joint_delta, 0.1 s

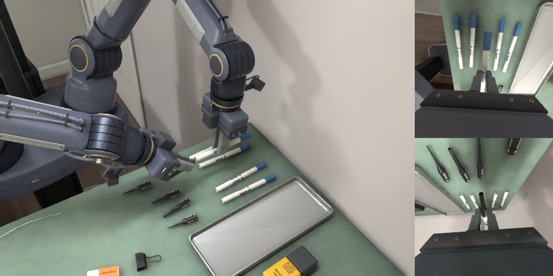R joints -15 51 27 89 -7 25 -48, 473 190 94, 10 69 -72, -99 14 0, 14. L joints 16 26 14 89 -21 67 -93, 485 280 99, -1 -11 -99, 99 -14 0, 11. Torso joints 501. Camera 947 -128 728, -56 45 -70, 64 77 -1

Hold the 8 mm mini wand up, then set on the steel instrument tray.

R490506496490499501506486 L500500500500500500500489
